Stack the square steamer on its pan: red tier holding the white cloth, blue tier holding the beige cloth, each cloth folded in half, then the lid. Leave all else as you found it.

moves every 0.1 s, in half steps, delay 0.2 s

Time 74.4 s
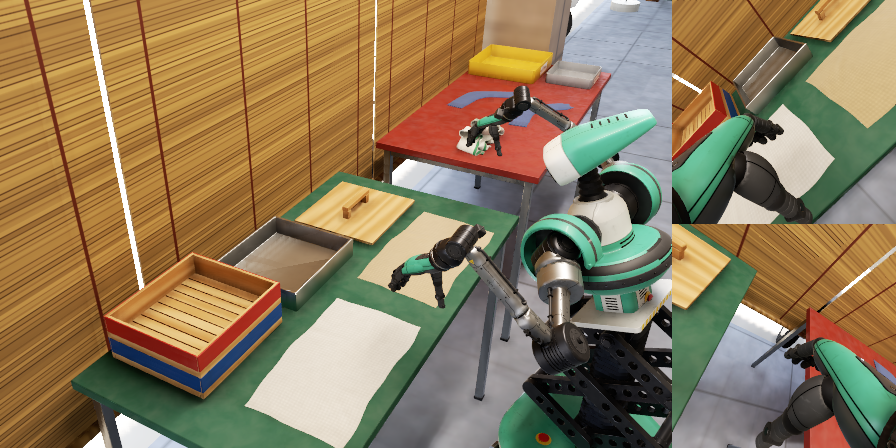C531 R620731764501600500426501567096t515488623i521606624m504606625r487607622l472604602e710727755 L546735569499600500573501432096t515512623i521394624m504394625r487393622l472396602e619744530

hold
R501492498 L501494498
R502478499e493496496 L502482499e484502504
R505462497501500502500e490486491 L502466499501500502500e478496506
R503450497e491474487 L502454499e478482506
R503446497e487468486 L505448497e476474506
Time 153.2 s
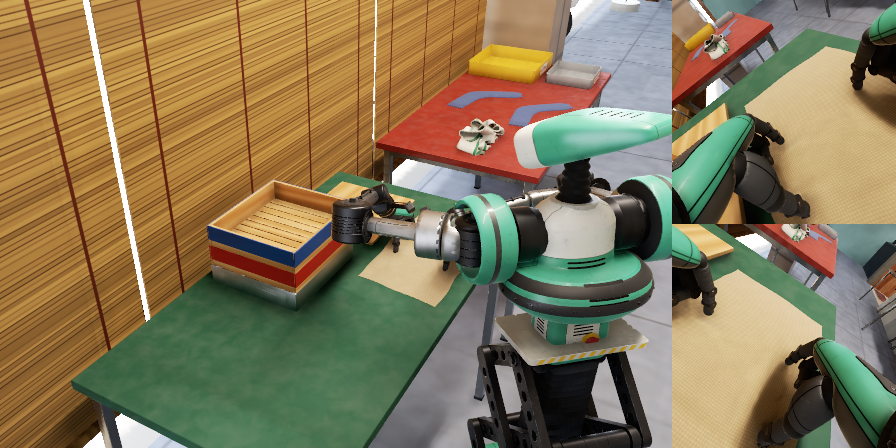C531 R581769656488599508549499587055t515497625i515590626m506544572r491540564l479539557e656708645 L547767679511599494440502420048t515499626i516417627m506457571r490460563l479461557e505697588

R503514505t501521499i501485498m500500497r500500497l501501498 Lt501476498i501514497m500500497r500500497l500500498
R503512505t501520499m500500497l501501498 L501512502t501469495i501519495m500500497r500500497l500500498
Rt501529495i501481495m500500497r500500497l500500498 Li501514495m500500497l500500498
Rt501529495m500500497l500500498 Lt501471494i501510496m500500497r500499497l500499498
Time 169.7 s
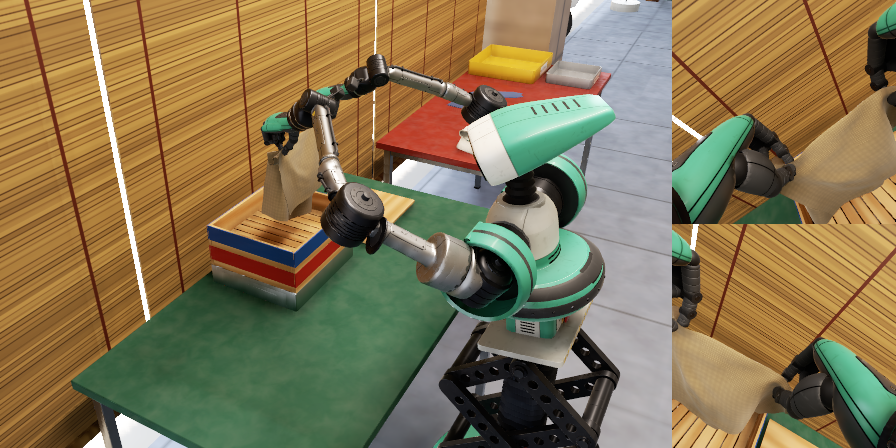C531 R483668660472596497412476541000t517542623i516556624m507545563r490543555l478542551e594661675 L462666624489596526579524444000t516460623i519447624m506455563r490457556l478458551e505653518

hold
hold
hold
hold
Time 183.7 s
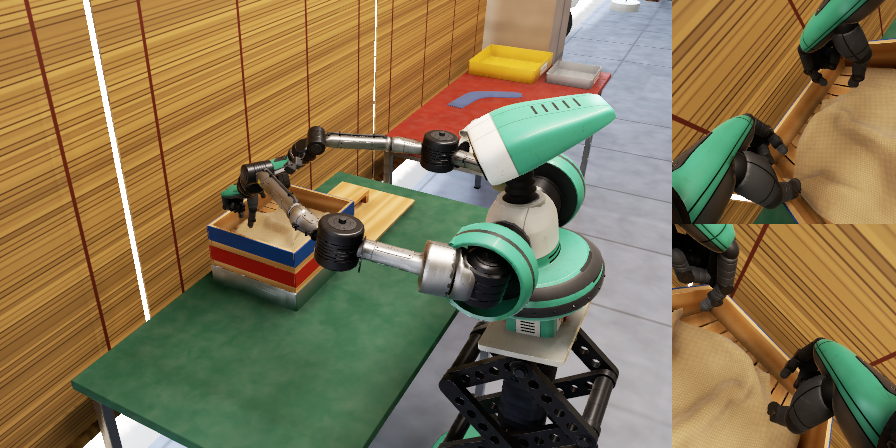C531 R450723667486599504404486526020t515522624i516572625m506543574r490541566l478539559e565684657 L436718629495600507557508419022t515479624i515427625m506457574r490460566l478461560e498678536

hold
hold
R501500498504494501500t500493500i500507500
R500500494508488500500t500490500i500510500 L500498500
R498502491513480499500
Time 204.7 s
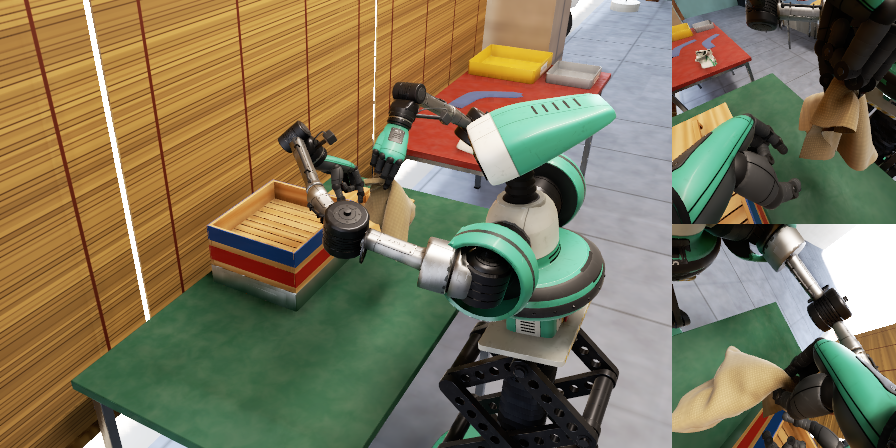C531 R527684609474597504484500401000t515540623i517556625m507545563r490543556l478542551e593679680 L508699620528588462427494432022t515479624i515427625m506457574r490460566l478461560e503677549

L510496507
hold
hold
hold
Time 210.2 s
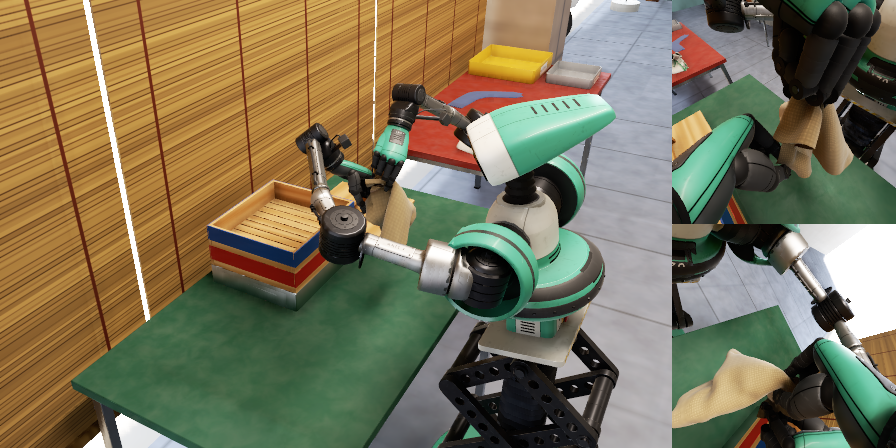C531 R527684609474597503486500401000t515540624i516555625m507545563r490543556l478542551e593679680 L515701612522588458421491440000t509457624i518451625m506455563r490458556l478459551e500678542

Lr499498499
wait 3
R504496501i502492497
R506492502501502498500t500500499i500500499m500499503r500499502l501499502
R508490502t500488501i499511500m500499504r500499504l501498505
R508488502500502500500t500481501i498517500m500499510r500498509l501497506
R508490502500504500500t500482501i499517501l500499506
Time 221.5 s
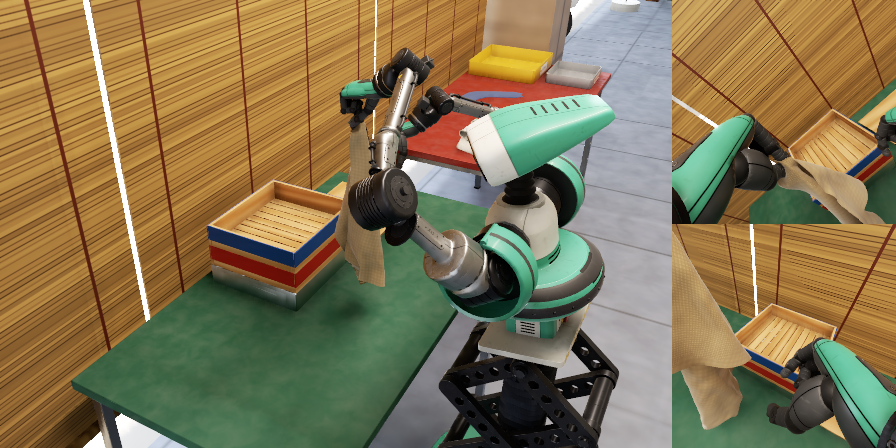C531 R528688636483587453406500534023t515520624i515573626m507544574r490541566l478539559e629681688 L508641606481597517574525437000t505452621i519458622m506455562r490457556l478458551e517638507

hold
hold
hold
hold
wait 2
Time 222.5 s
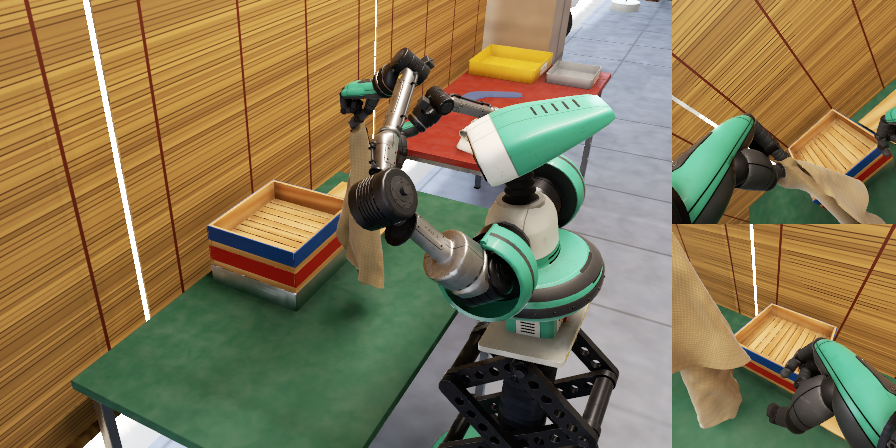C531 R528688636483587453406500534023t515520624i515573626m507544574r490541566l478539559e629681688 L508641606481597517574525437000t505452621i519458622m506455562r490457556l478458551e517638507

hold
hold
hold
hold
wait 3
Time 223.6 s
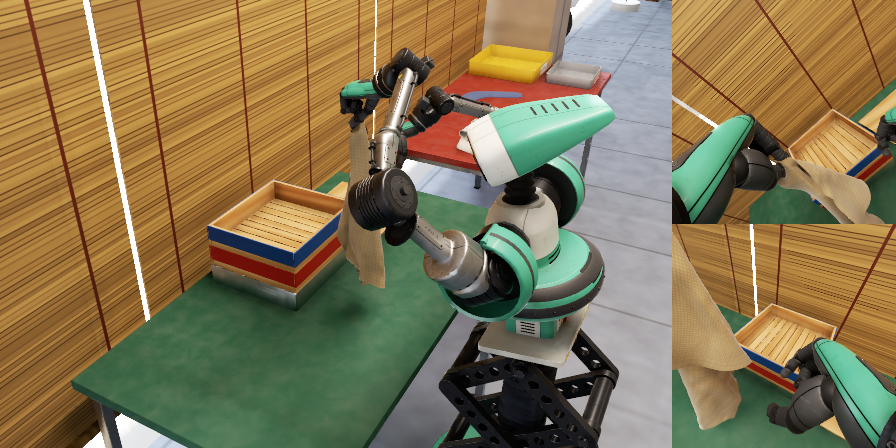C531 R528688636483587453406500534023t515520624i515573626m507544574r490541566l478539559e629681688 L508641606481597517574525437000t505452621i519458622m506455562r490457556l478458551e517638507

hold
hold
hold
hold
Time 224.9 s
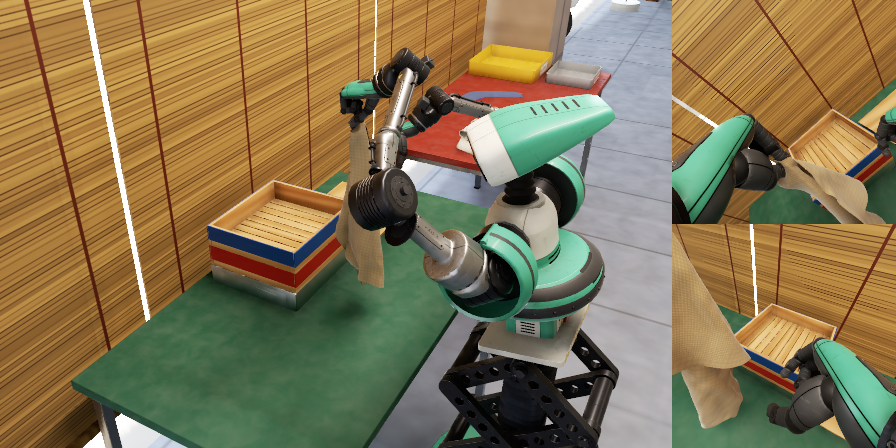C531 R528688636483587453406500534023t515520624i515573626m507544574r490541566l478539559e629681688 L508641606481597517574525437000t505452621i519458622m506455562r490457556l478458551e517638507

hold
hold
hold
R501500498500502500500 L501500498500496500500
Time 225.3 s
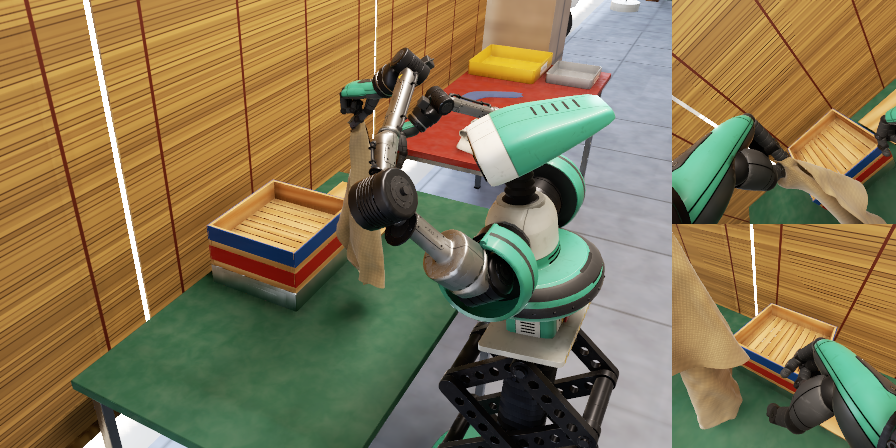C531 R528688636483587453406500534023t515520624i515573626m507544574r490541566l478539559e629681688 L508641606481597517574525437000t505452621i519458622m506455562r490457556l478458551e517638507

R499502496500504500500 L499500498500492500500
R500502494498504499500 L497502495500488500500
R498502493498506501500 L495502495499486502500
R496502493499508502500e502494501 L493504494499484502500
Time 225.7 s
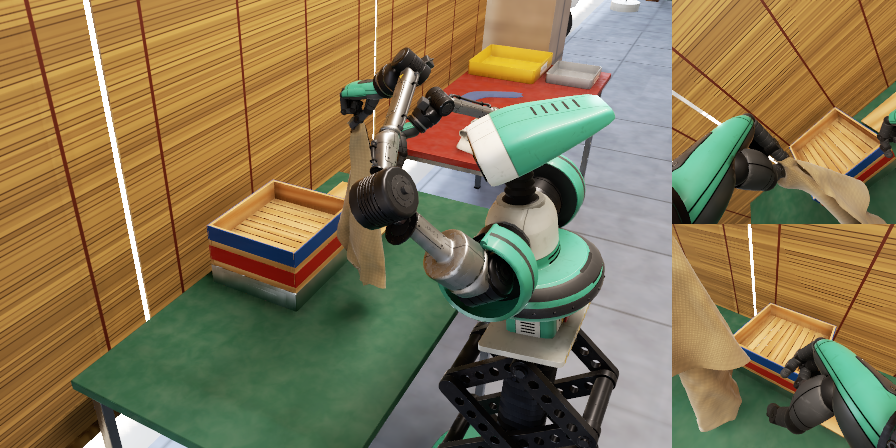C531 R528688636482586453407500536023t515520624i515573626m507544574r490541566l478539559e629681688 L508642605480597516577525442000t505452621i519458622m506455562r490457556l478458551e518638508

R496504491498508501500e499490498 L494506492500480500500
R496504491498508501500 L494506492500478500500
R496506491498508501500 L493504490500478500500
R497506489498510501500 L492504492500476500500
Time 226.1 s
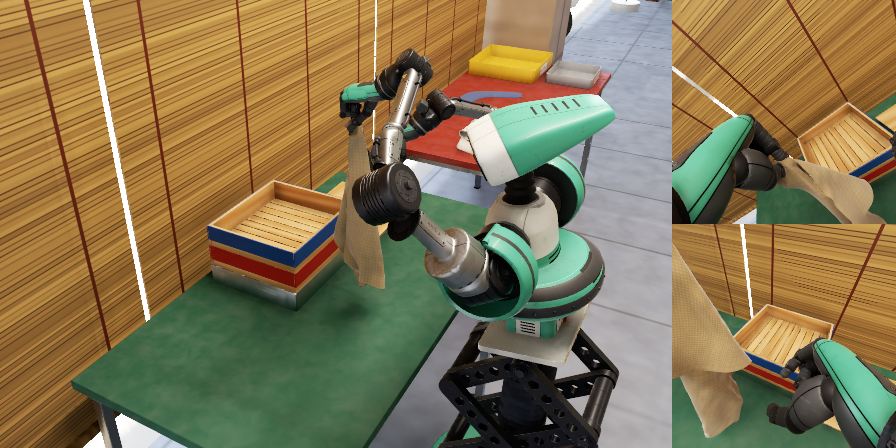C531 R526689634478585453409500542023t515520624i515573626m507544574r490541566l478539559e628680687 L506643603478597513584526453000t505452621i519458622m506455562r490457556l478458551e520635509

R497504489498510501500 L492504492499476502500
R496504491498510501500 L492506492499476502500
R497504489498510501500 L493506490500476500500
R497504489498510501500 L493506490500476500500
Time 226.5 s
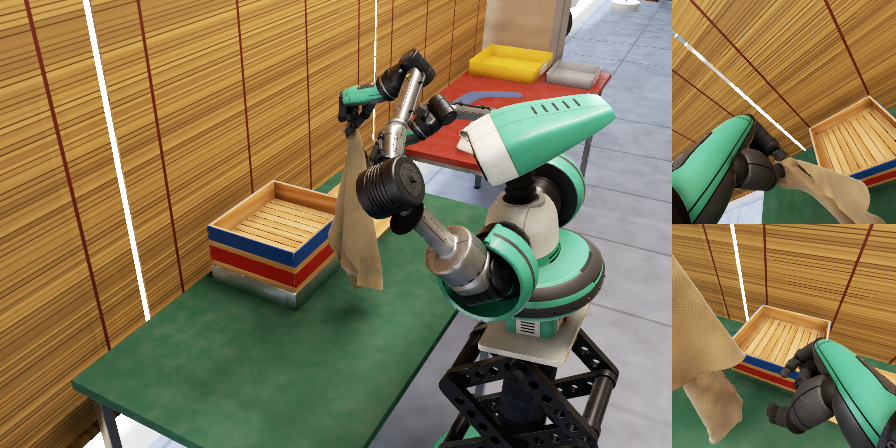C531 R525691632473584453413500549023t515520624i515573626m507544574r490541566l478539559e627680687 L504644601476597508592526471000t505452621i519458622m506455562r490457556l478458551e521634511

R497504489499510502500 L492506492499476502500
R497506489499510502500 L492504492499476502500
R494506490498510501500 L492504492500476500500
R495504488498510501500 L492506492500476500500
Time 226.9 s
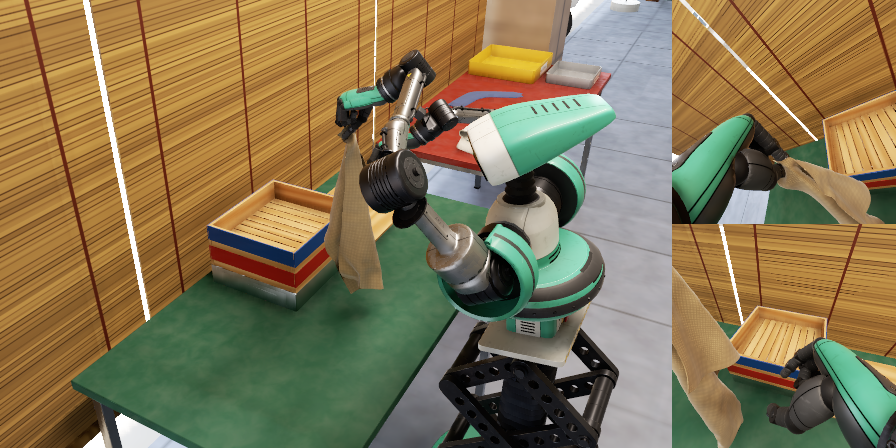C531 R525692630469583454416499555023t515520624i515573626m507544574r490541566l478539559e625679687 L503646599474597504595526486000t505452621i519458622m506455562r490457556l478458551e523632514

R495504488498510501500 L492508492498476499500
R495506488498510501500 L492510492500478500500e511494513
R496506486498512501500 L492514492500478500500
R494506484498514501500 L493516490499478502500
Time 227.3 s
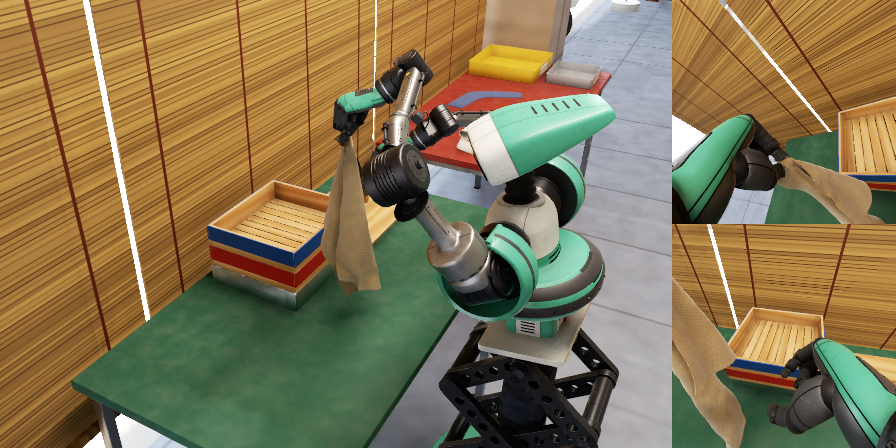C531 R523693627465582455421500561023t515520624i515573626m507544574r490541566l478539559e622679687 L501647597474597500597526503000t505452621i519458622m506455562r490457556l478458551e524631517

R493506481497514503500 L492518492499480502500
R491506479497516503500 L494522492500482500500
R491506481497516503500e471486494 L494524492500482500500
R491506481497516503500 L494524492498482499500
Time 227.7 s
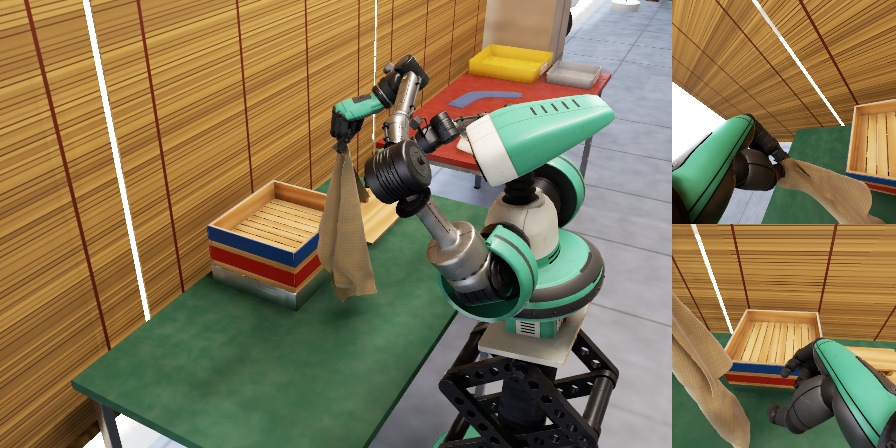C531 R521694623458580458429500571023t515520624i515573626m507544574r490541566l478539559e616678687 L499652595474597495595526519000t505452621i519458622m506455562r490457556l478458551e525631520

R491506479497518503500 L493526494498482499500e503498511
R491508479497518503500 L493526494500482500500e508496508
R491506479497516503500 L494526492500482500500e510494507
R491504481497514503500 L496522493500484500500e509494507
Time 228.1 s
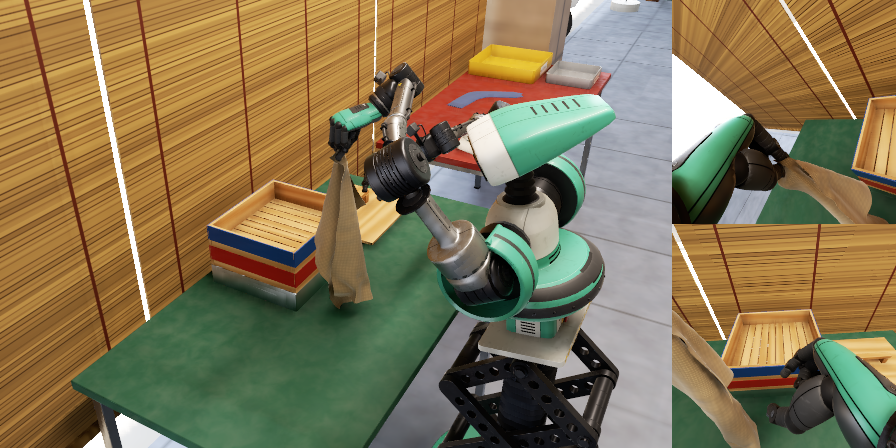C531 R519696619451578462438500578023t515520624i515573626m507544574r490541566l478539559e609675685 L498657594475597492592526530000t505452621i519458622m506455562r490457556l478458551e525630522

R492504483498512501500 L495518495500486500500e507496506
R495504488498510501500 L497514495500490500500e505498505
R496502491499508502500 L497512497500492500500e503498505
hold
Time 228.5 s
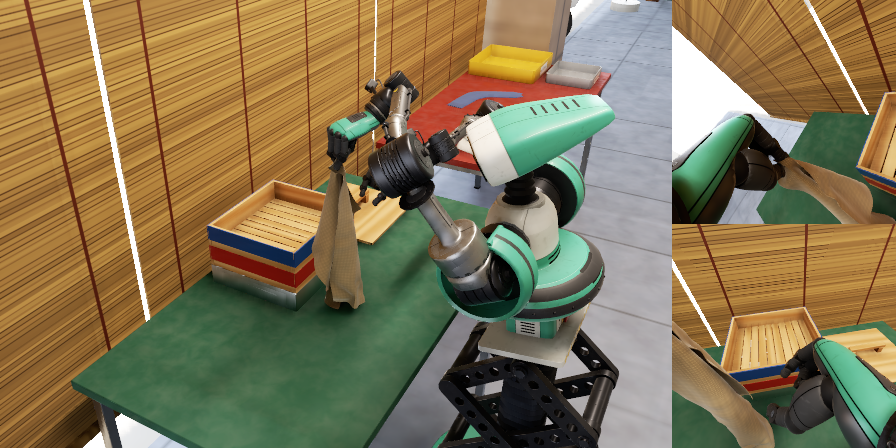C531 R517697616446577465446500584023t515520624i515573626m507544574r490541566l478539559e602674683 L497662592476597489588526540000t505452621i519458622m506455562r490457556l478458551e527630523

R501500498
hold
hold
hold
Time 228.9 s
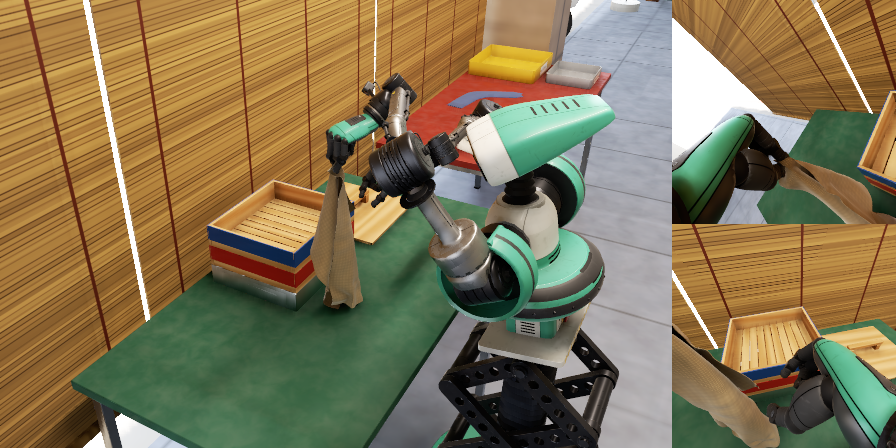C531 R517697616445577466447500585023t515520624i515573626m507544574r490541566l478539559e600673682 L496663592477597489587526541000t505452621i519458622m506455562r490457556l478458551e527629524

hold
hold
hold
hold
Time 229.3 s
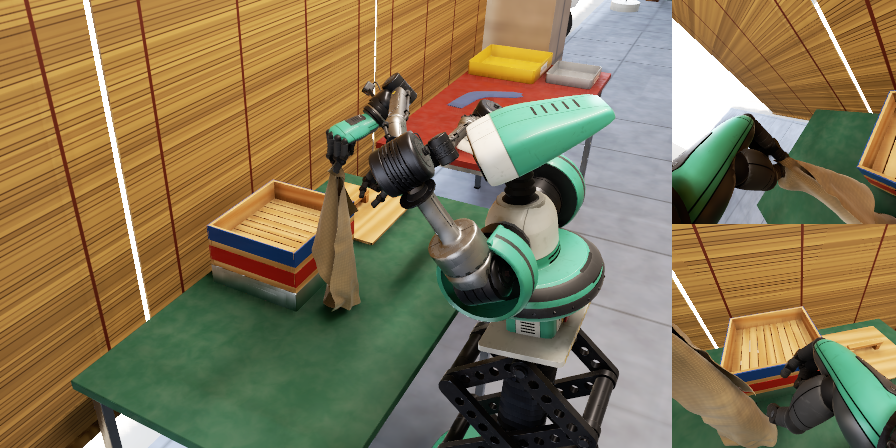C531 R517697616446577466447500585023t515520624i515573626m507544574r490541566l478539559e601673682 L496663592477597489587526541000t505452621i519458622m506455562r490457556l478458551e527629524

hold
hold
hold
hold
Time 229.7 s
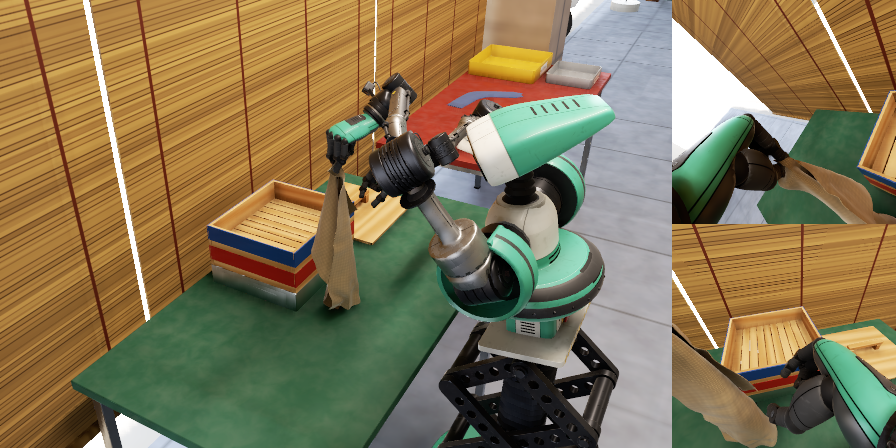C531 R517697616446577466447500585023t515520624i515573626m507544574r490541566l478539559e601673682 L496663592477597489587526541000t505452621i519458622m506455562r490457556l478458551e527629524

hold
hold
hold
hold
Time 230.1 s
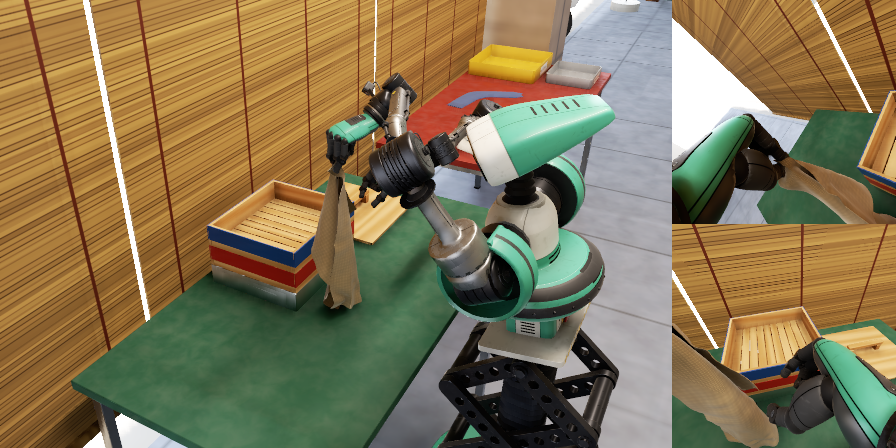C531 R517697616446577466447500585023t515520624i515573626m507544574r490541566l478539559e601673682 L496663592477597489587526541000t505452621i519458622m506455562r490457556l478458551e527629524

hold
hold
hold
hold
hold
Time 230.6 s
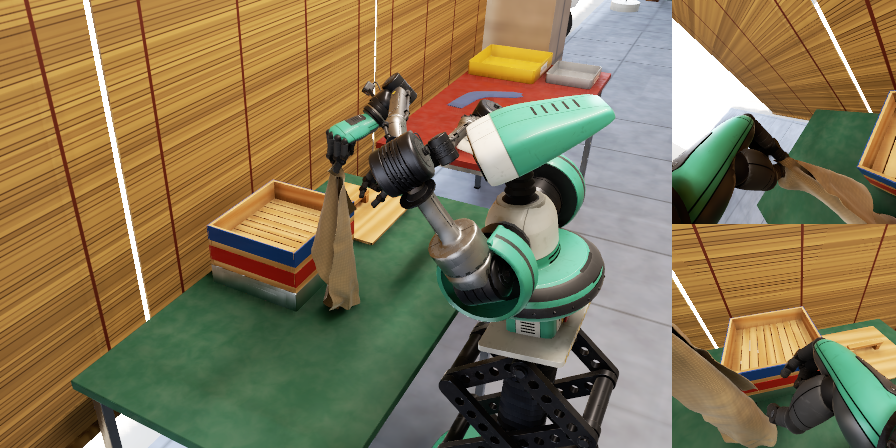C531 R517697616446577466447500585023t515520624i515573626m507544574r490541566l478539559e601673682 L496663592477597489587526541000t505452621i519458622m506455562r490457556l478458551e527629524

hold
hold
hold
R490504493
R477506485
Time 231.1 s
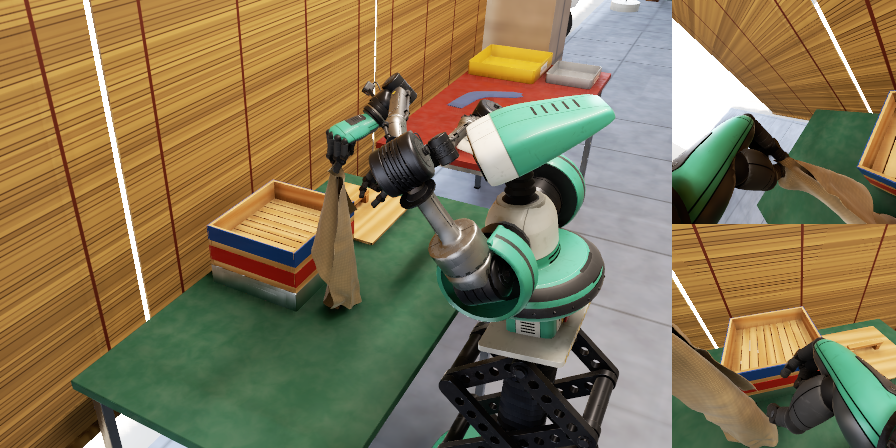C531 R517697616446577466447500585023t515520624i515573626m507544574r490541566l478539559e601673682 L496663592477597489587526541000t505452621i519458622m506455562r490457556l478458551e527629524

R470510481
R470510481498498499500
R470510481
R469508483
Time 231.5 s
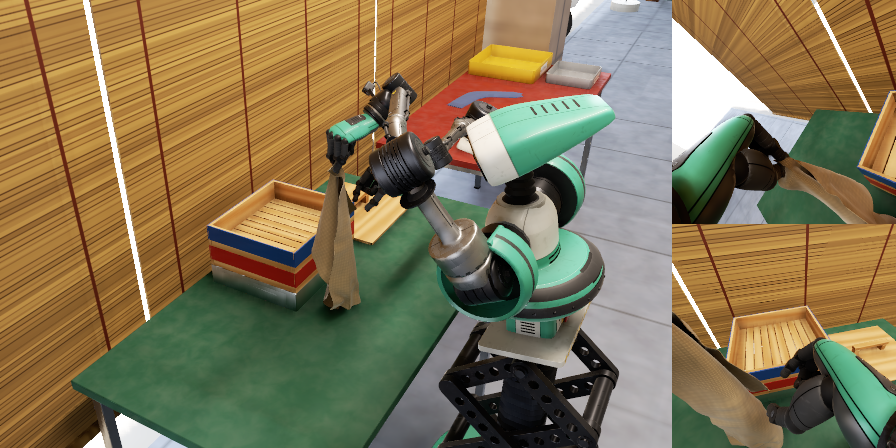C531 R511699612446577465446500584023t515520624i515573626m507544574r490541566l478539559e594674680 L496663592477597489587526541000t505452621i519458622m506455562r490457556l478458551e527629524

R471508484e475496487
R477508485
R486504490
hold
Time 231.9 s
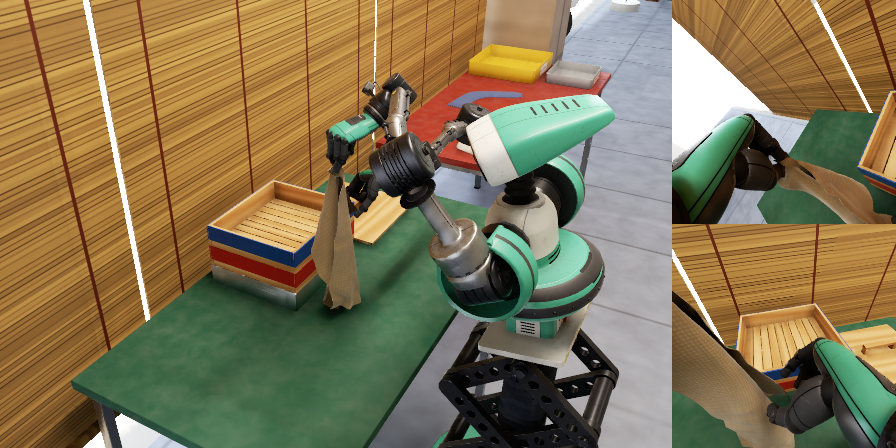C531 R505701609446577465446501584023t515520624i515573626m507544574r490541566l478539559e588673677 L496663592477597489587526541000t505452621i519458622m506455562r490457556l478458551e527629524

hold
hold
hold
hold
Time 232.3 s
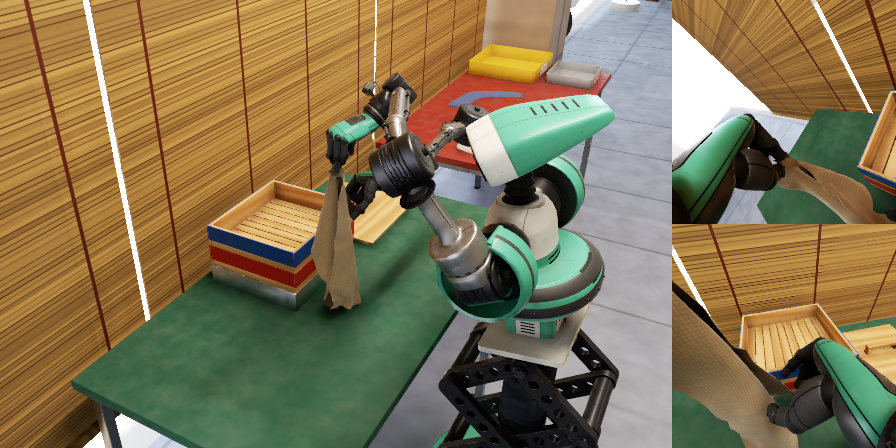C531 R504701608446577465446501584023t515520624i515573626m507544574r490541566l478539559e588674676 L496663592477597489587526541000t505452621i519458622m506455562r490457556l478458551e527629524

Rt500505500i500495500
hold
Rt500505500i500495500
Rt500504500i500494500
Rt500504500
Rt500504500i500494500
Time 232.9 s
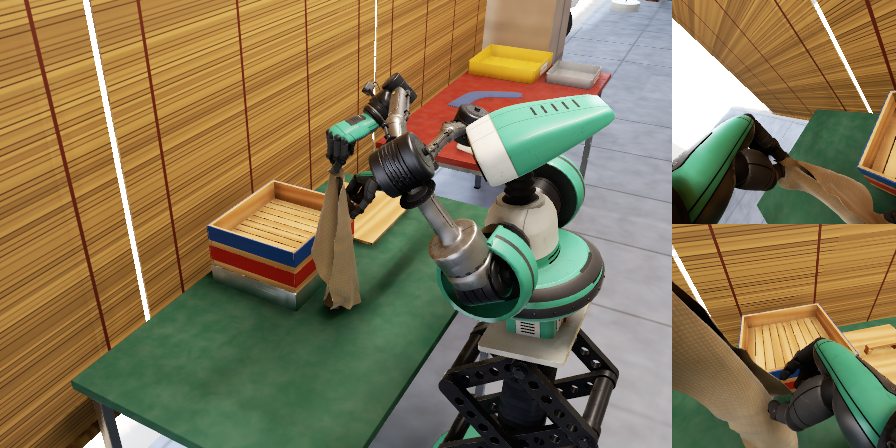C531 R504701608446577465446501584015t515526624i515567626m507544574r490541566l478539559e588674676 L496663592477597489587526541000t505452621i519458622m506455562r490457556l478458551e527629524

Rt500504500i500494500
Rt500504500i501494500
Rt500504500i501494500
Rt500504500i501494500
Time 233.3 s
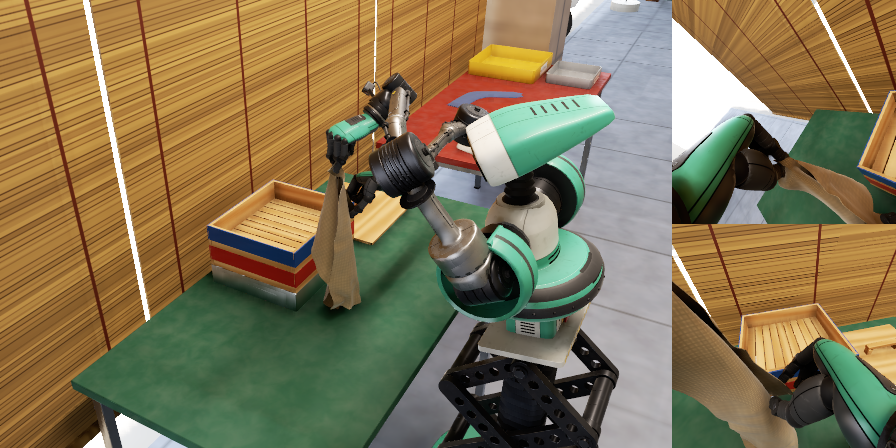C531 R504701608446577465446501584007t515530624i515561626m507544574r490541566l478539559e588674676 L496663592477597489587526541000t505452621i519458622m506455562r490457556l478458551e527629524

Rt500504500i501494500
Rt500504500i501494499
Rt499505500i500496499
Rt500505500
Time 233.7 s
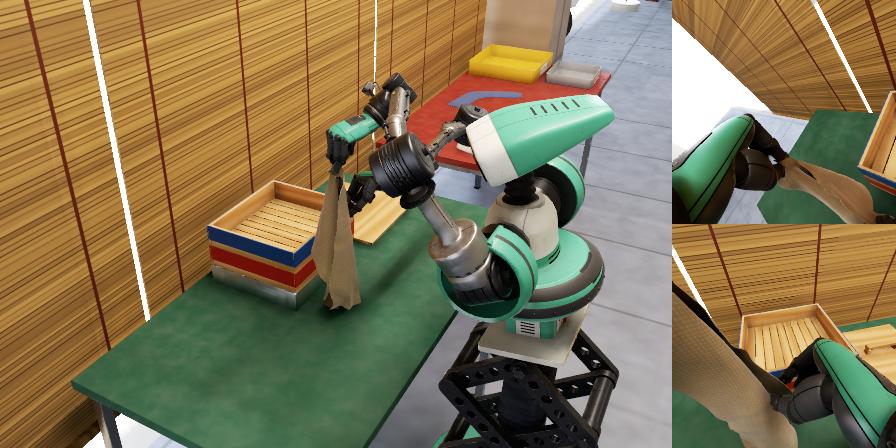C531 R504701608446577465446501584000t515535624i517554626m507544574r490541566l478539559e588674676 L496663592477597489587526541000t505452621i519458622m506455562r490457556l478458551e527629524

Rt500505500i500496499
Rt500506500
Rt500507500
Rt500508499i501494498
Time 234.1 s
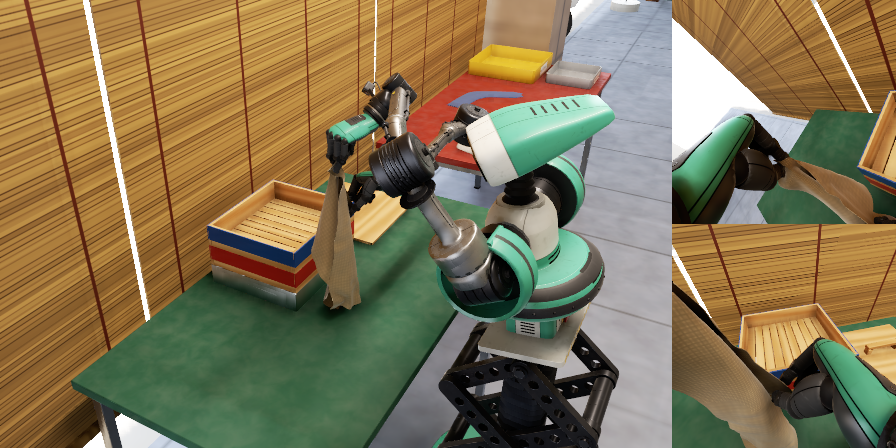C531 R504701608446577465446501584000t515538625i516553626m507544574r490541566l478539559e588674676 L496663592477597489587526541000t505452621i519458622m506455562r490457556l478458551e527629524

Rt501508497i501493498
Rt501514495i502487496m500500497r500500498l501500498
Rt502518493i503482493r500500497
Rm500500497l501501497
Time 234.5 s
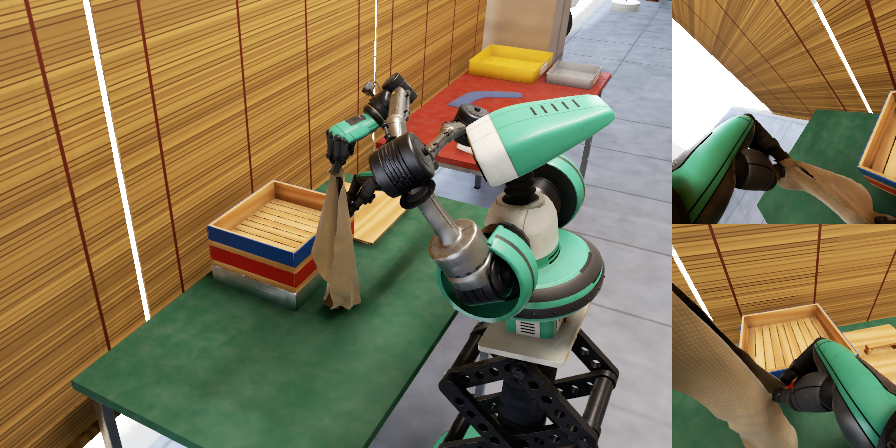C531 R504701608446577465446501584000t514539626i516553626m507544574r490541566l478539559e588674676 L496663592477597489587526541000t505452621i519458622m506455562r490457556l478458551e527629524

Rm500500497r500500497
Rm500500497r500500497l501500498
Rm500500497l500500498
Rm500500497r500500497l500500498
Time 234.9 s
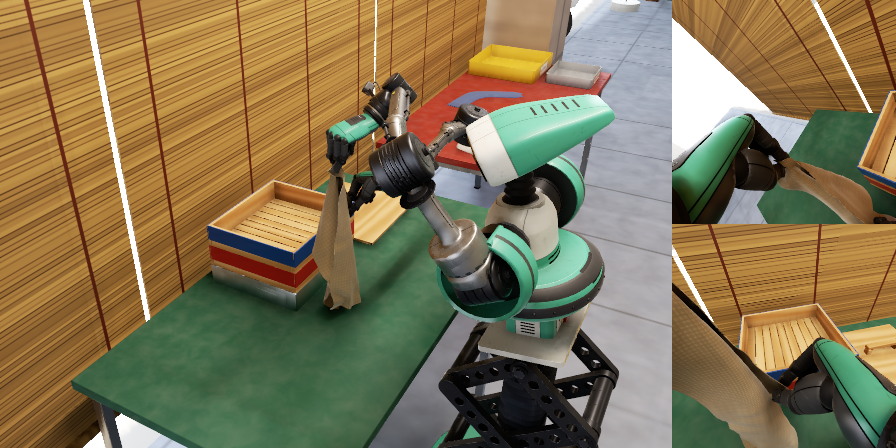C531 R504701608446577465446501584000t514539625i516552626m507544569r490541561l479540555e588674676 L496663592477597489587526541000t505452621i519458622m506455562r490457556l478458551e527629524

Rm500500497l500500498
Rm500500497r500501497l500501498
Rm500500497l500501498
Rr500501498
R502498501500498500500m500501498l500501499
R503492503r499501499l500501499 L502498501500502500500
R506486508502498499500r499501499
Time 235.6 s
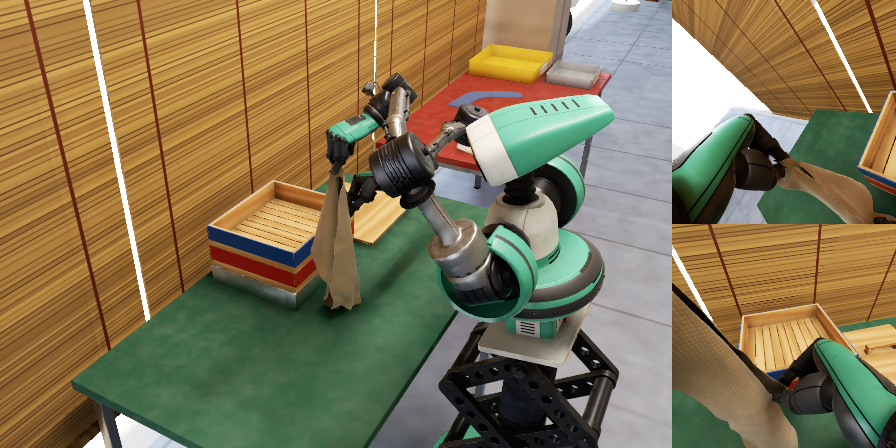C531 R504701608446577465446500584000t514539625i516552626m507544563r490542557l479541552e588674676 L496663592477597489587526541000t505452621i519458622m506455562r490457556l478458551e527629524

R509482511504496499500 L502496501502504501500
R509480513504494499500r500501499 L502496501502508501500
R511476513505494497500 L504494501502514501500
R510470515507492496500 L504492501502518501500
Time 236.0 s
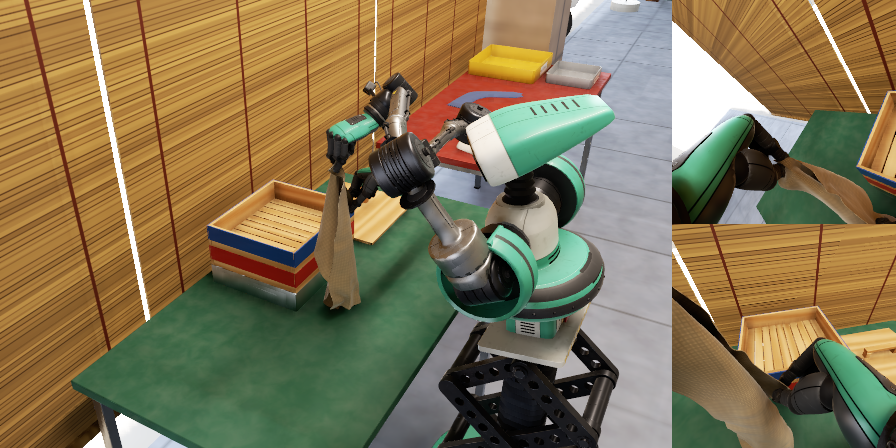C531 R506698610447578465444499583000t514539625i516552626m507545563r490542556l478542551e591673678 L497662593476597490589526539000t505452621i519458622m506455562r490457556l478458551e526630522

R512466518509490496500 L502490499502522501500
R514464518512490495500 L504488499502524499500
R516462519512490495500e527480507 L504488499504526499500
R516462519511490497500 L504488501504526501500
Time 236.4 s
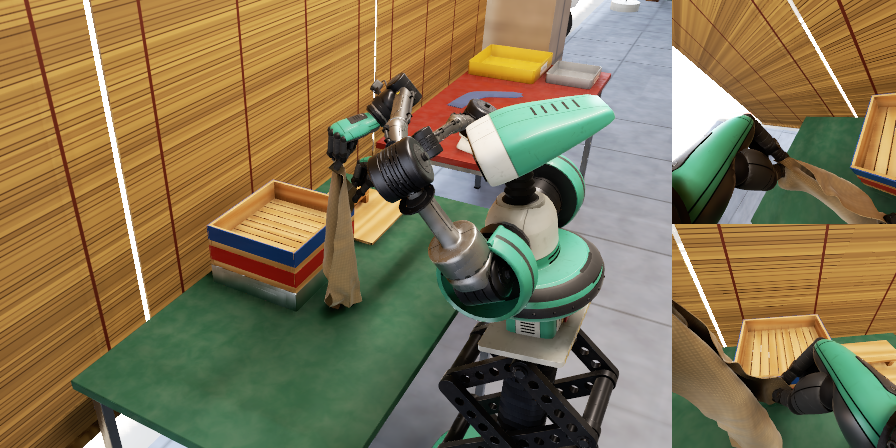C531 R508692614452581466438496579000t514539625i516552626m507545563r490543556l478542551e595670679 L497661593475597495593526526000t505452621i519458622m506455562r490457556l478458551e525630517

R515462521511490497500 L504488501504526501500
R513464520512490495500 L504492501504526499500
R513462520512490495500 L504490501504526499500
R514464518510490494500 L502490501502524499500e486522475
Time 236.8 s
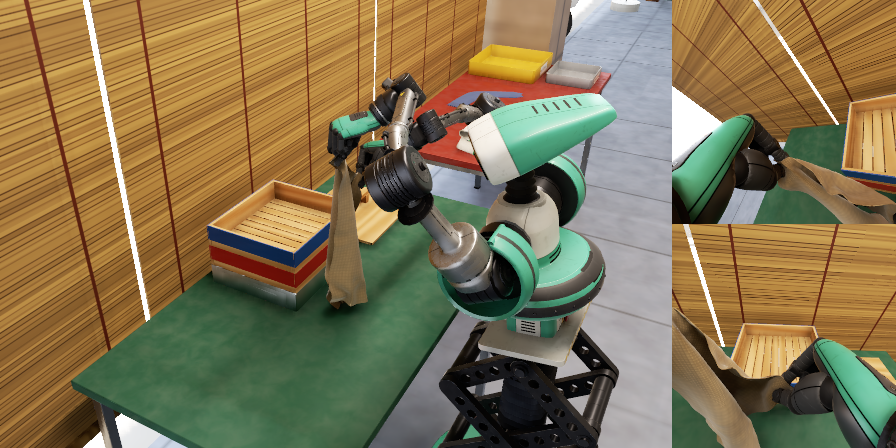C531 R512684618457585470432491573000t514539625i517552626m507545563r490543556l478542551e600667680 L498658593474597502596526508000t505452621i519459622m506455562r490457556l478458551e523632510

R514462518511490497500 L504488501502524501500e479528478
R512464518511490497500 L504490501504526501500
R510462515511490497500e515482498 L502490501504524499500
R511464511513488497500 L502492499502524499500
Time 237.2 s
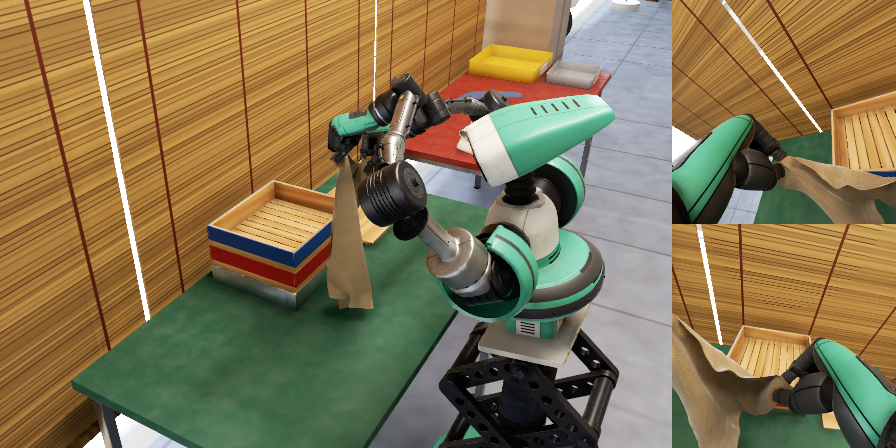C531 R515676623462589474427488567000t514539625i517552626m507545563r490543556l478542551e603665681 L498656594475596509596526490000t505452621i519459622m506455562r490457556l478458551e520637504

R510464509513488497500 L504494499502524499500e483524481
R508466508513488497500 L504494501502522499500e476530483
R507466510515488498500 L502494501503522497500
R507466510515488498500 L502494501503522497500
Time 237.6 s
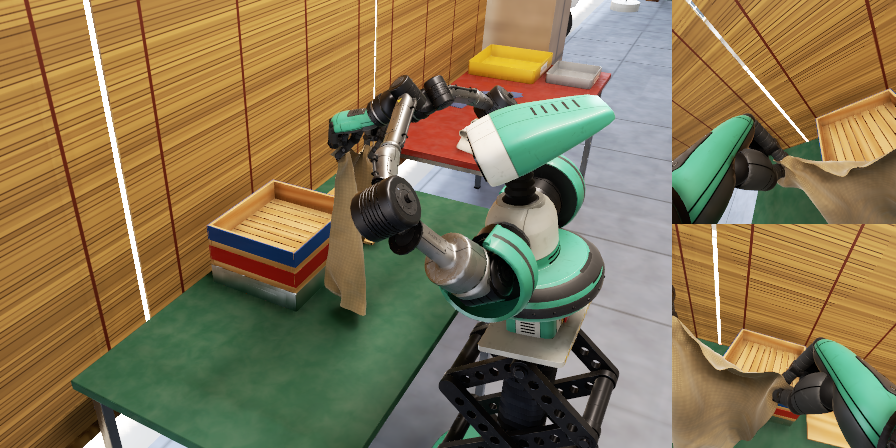C531 R517668625466592480421484559000t514539625i517552626m507545563r490543556l478542551e606662680 L499654594478596515593526474000t505452621i519459622m506455562r490457556l478458551e516642500

R508466508513488499500 L502494499504522499500
R509464507513488499500 L502494499504524499500
R509464507513490497500 L502494501502524499500
R508468508513490497500 L502494501502522499500
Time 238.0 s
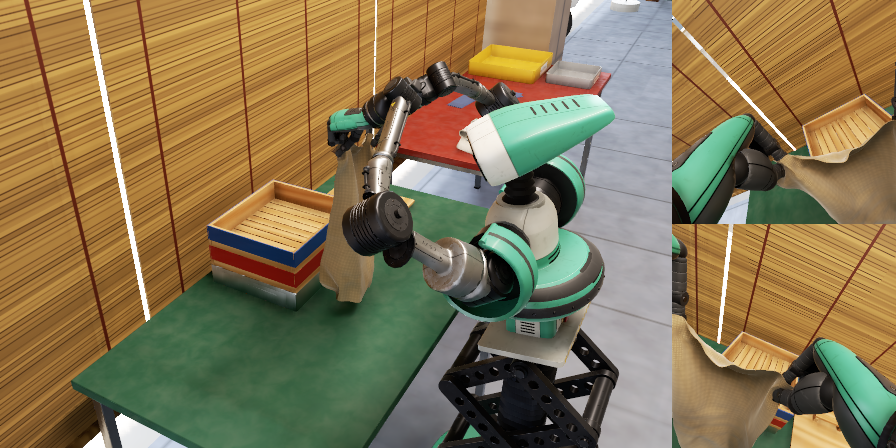C531 R519661628468594486416479549000t514539625i517552626m507545563r490543556l478542551e606660679 L500653594482596521588526459000t505452621i519459622m506455562r490457556l478458551e514646495

R506470510513488499500 L502494501503520497500
R506470508513490499500 L502494501503520497500
R507476504511492499500 L502496501502516499500
R505484504506494500500 L501498498502510501500
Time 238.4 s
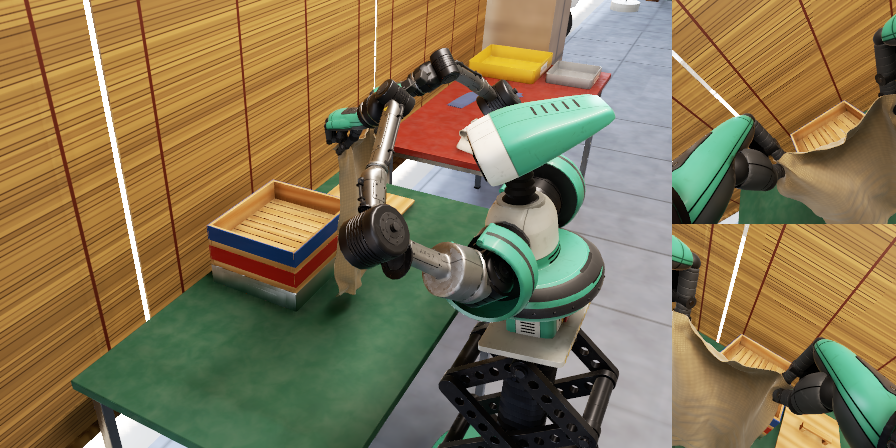C531 R520654630471595493412476540000t514539625i517552626m507545563r490543556l478542551e606657678 L500652594487596525580525446000t505451621i519459622m506455562r490457556l478458551e513650493

R501492502
hold
hold
hold
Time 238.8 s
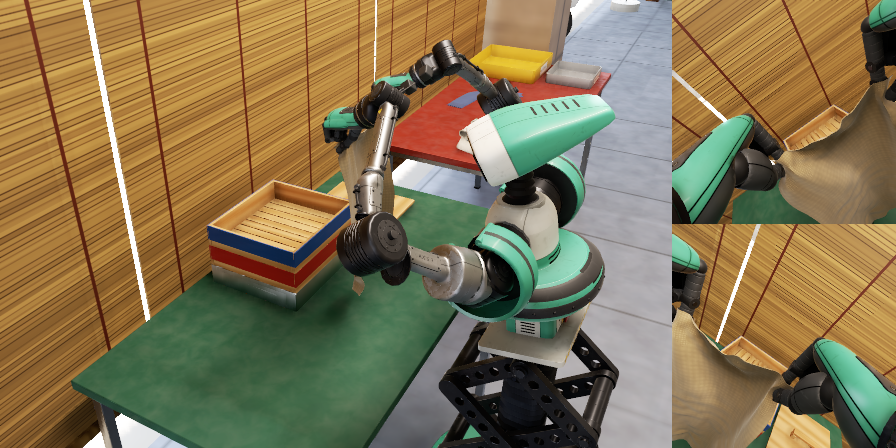C531 R521651630471596496410474536000t514539625i517553626m507545563r490543556l478542551e606657678 L500652594489596527576526441000t505451621i519459622m506455562r490457556l478458551e512651492

hold
hold
hold
hold
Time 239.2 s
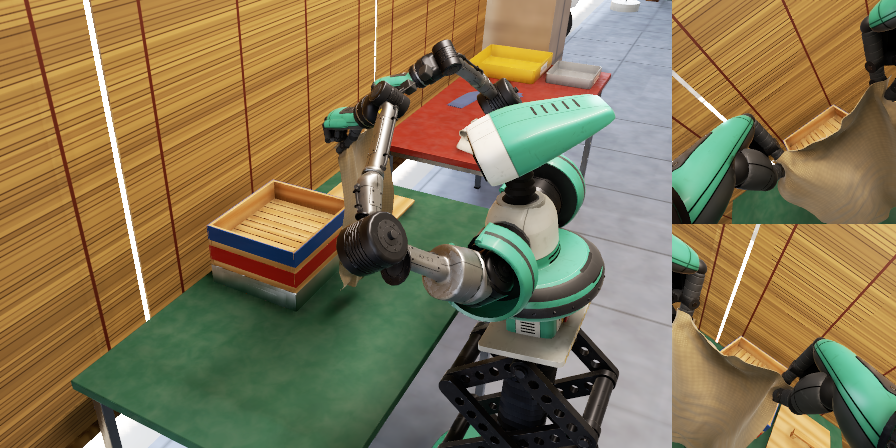C531 R521651630471596496410474536000t514539625i517553626m507545563r490543556l478542551e606657678 L500652594489596527576526441000t505451621i519459622m506455562r490457556l478458551e512651492

hold
hold
hold
hold
